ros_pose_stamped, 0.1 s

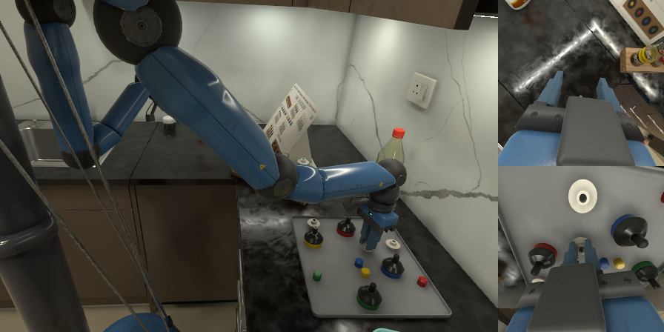R 575 -442 30, -1 0 -100, -42 -91 0, 17. L 481 309 185, 61 0 -79, 0 -100 0, 66. Base. Camera -138 -650 616, 63 61 -48, 71 -70 5
right_pose: {position: {x: 0.5750, y: -0.4419, z: 0.0303}, orientation: {x: 0.977, y: -0.214, z: -0.003, w: 0.001}}
right_gripper: {position: 0.0169}
left_pose: {position: {x: 0.4808, y: 0.3086, z: 0.1853}, orientation: {x: 0.946, y: -0.001, z: 0.323, w: 0.002}}
left_gripper: {position: 0.0664}
base: {forward: 0.0000, left: 0.0000, turn_left: 0.000}

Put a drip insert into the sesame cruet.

right_pose: {position: {x: 0.5758, y: -0.4414, z: 0.0440}, orientation: {x: 0.977, y: -0.214, z: 0.009, w: 0.002}}
right_gripper: {position: 0.0130}
left_pose: {position: {x: 0.4809, y: 0.3086, z: 0.1853}, orientation: {x: 0.946, y: -0.001, z: 0.323, w: 0.002}}
base: {forward: 0.0000, left: -0.0002, turn_left: 0.000}
